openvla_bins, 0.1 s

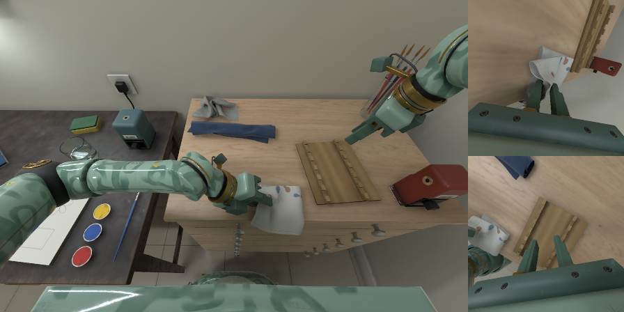R 297 -52 426, -19 41 89, 71 -57 42, 30. L 76 119 443, 74 39 55, 67 -42 -61, 17. Base. Head 0 55. Camera 1281, 0 -57 -82

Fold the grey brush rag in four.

128 128 128 128 128 128 70 126 127 127 128 128 128 40 128 128 128 128 128
